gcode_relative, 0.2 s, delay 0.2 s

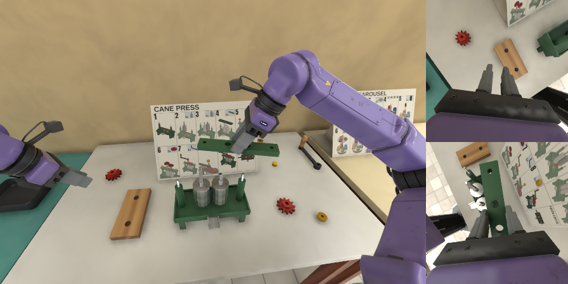R 453 -209 259, 20 41 -89, 90 -44 0, 38. L 535 213 182, 27 -37 -89, -80 -60 1, 22. Base. Camera 133 -29 539, 75 -26 -60, -33 -95 0

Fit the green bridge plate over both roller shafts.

T1 G91 G1 X-5.1 Y17.7 Z-3.5 A0.0 B0.0 C2.4 S27.8
T2 G91 G1 X0.0 Y0.2 Z-0.3
